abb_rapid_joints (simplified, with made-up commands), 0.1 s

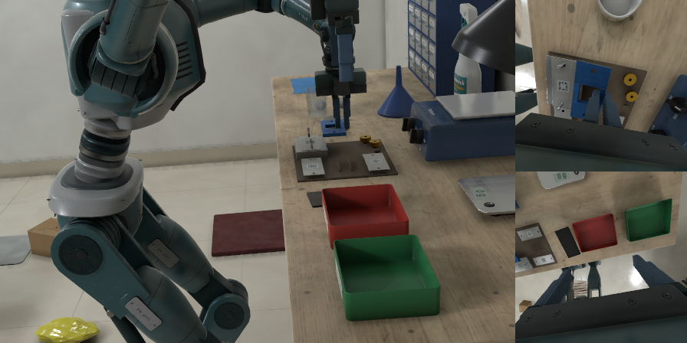R joints -28 131 44 103 126 -89 38, 411 -284 295, 0 0 -100, 0 -100 0, 110. L joints 97 38 -107 104 -87 77 -28, 452 153 66, 1 0 -100, 100 -4 1, 8. Torso joints 359. Base. Camera 292 -1444 549, -2 94 -34, 100 0 -8
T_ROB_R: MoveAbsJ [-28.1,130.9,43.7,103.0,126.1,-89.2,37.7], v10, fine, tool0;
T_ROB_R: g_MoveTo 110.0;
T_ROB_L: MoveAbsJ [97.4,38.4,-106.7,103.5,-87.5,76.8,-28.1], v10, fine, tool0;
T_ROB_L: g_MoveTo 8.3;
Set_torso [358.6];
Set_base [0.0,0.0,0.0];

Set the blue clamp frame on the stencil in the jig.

T_ROB_L: MoveAbsJ [100.1,43.4,-106.8,112.3,-87.3,78.0,-23.2], v400, fine, tool0;
T_ROB_L: g_MoveTo 5.6;
